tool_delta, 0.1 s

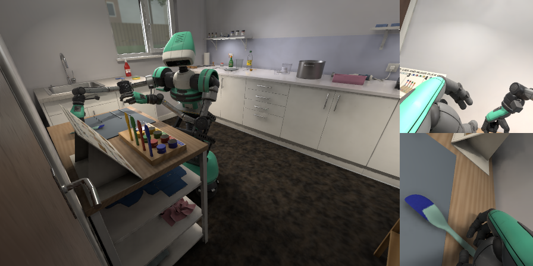R -763 466 1027, -24 97 6, 31 14 -94, 11, tips 17 28 107, 17 66 108, 7 43 75, -10 40 66, -21 39 59. L -490 322 1099, -95 29 -9, 14 67 73, 26, tips 15 -26 124, 23 -67 125, 6 -68 125, -10 -40 66, -22 -39 59. Base. Camera 1347, -1 46 89, 100 3 0

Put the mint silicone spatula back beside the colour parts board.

R502503502500499500499t500500500i500500500m500500500r500500500l501499500 L500499500500500500501t500501500i500499500m500500500r500501500l500500500 B500500500
